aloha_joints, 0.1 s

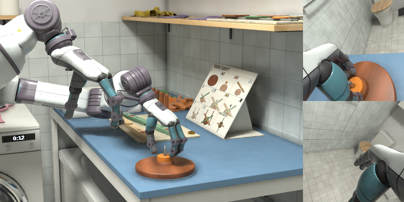R joints 133 84 -64 104 72 -96 43, 641 -609 290, 0 0 -100, 87 -49 0, 119, tips 21 -14 152, 30 130 154, 6 130 155. L joints 112 14 -65 91 52 -82 38, 813 -165 75, 1 0 -100, -86 50 -1, 50, tips 22 -23 153, 30 -93 155, 6 -94 154. Torso joints 288. Camera 795 -1773 547, -1 98 -19, 100 1 -1
[1.947, 0.241, -1.131, 1.593, 0.902, -1.439, 0.672, 0.42, 0.022, -0.023, 0.153, 0.030, -0.093, 0.155, 0.006, -0.094, 0.154, 2.328, 1.473, -1.115, 1.821, 1.251, -1.682, 0.743, 1.00, 0.021, -0.014, 0.152, 0.030, 0.130, 0.154, 0.006, 0.130, 0.155, 0.288]

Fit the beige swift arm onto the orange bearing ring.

[1.994, 0.260, -1.113, 1.610, 0.948, -1.477, 0.678, 0.42, 0.022, -0.022, 0.153, 0.030, -0.093, 0.155, 0.006, -0.094, 0.154, 2.328, 1.472, -1.115, 1.822, 1.250, -1.683, 0.744, 1.00, 0.021, -0.014, 0.152, 0.030, 0.130, 0.154, 0.006, 0.130, 0.155, 0.289]
